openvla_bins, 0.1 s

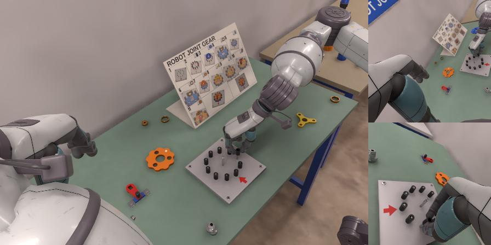R 189 94 957, 9 70 70, -99 10 3, 1, tips 21 43 153, 24 74 155, 9 55 79. L -163 94 414, 9 71 70, 8 69 -72, 119, tips 21 14 152, 30 -130 154, 6 -130 154. Base. Camera 820, -9 -71 -70

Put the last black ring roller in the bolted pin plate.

128 130 129 128 128 128 1 128 128 128 128 128 128 128 128 128 128 128 128 128 128 128 255 128 128 128 128 128 128 128 128 128 128 128 128
